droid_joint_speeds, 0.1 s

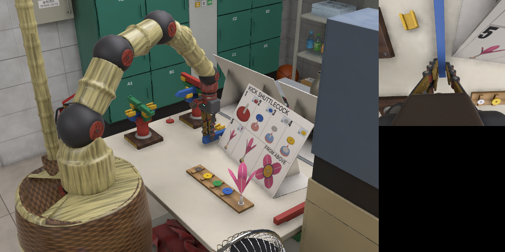R joints -30 46 28 63 0 43 23, 646 351 48, 0 0 -100, 13 -99 0, 19. Torso joints 291. Base. Camera -177 -1082 983, 40 79 -47, 88 -47 -3

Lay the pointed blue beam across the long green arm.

[-0.02, -0.33, -0.01, 0.20, 0.00, 0.15, 0.02, 0.92, 0.000, 0.000, 0.000, 0.00]
